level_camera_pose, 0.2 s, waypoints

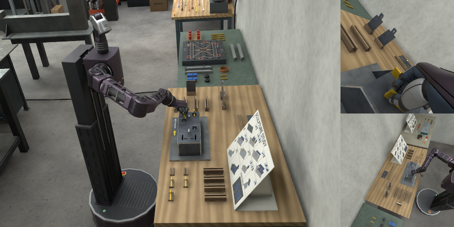R -4 1119 1662, 15 99 4, 94 -16 30, 0, tips 12 33 104, 21 46 105, 6 46 106, -8 34 51, -17 32 46. Base. Camera 1246, -4 56 83, 100 7 0
R499780665515599504594484530000t500500500i500500500m500500500r500500500l500500500 B500500500

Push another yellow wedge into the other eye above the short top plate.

R498780665514599503595486529000t508542469i494479488m498477485
